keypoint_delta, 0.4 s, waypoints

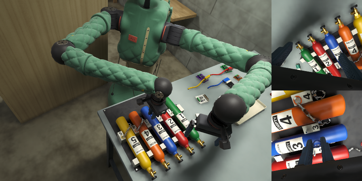R 170 738 479, -1 100 0, -48 0 87, 19. L 334 610 304, 0 100 0, -96 0 26, 110. Camera 832, 9 76 65, 99 -12 0

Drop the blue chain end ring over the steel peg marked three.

R486509469492500515510500482 L500499501501501499501501499
